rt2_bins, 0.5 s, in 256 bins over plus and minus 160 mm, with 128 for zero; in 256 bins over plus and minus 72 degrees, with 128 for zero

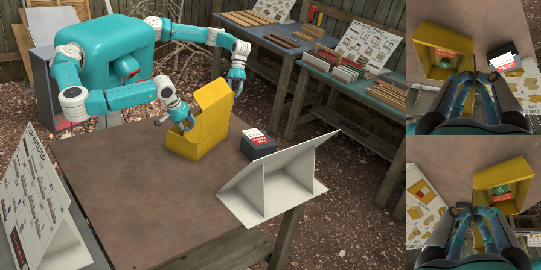R 554 -163 948, 25 45 -86, -36 87 34, 3, tips 0 -8 123, 8 0 122, 0 8 123, -8 0 123. L 577 179 947, 20 -47 -86, 46 82 -34, 3, tips 0 9 123, 7 0 124, 0 -7 124, -9 0 123. Base. Camera 1150 -1199 1706, -38 74 -55, 86 51 9

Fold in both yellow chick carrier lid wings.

0 109 146 127 129 129 70 255 128 128 128 128 128 128 128 128 128 128 128 128 108 111 127 126 129 186 255 128 128 128 128 128 128 128 128 128 128 128 128 128 128 128
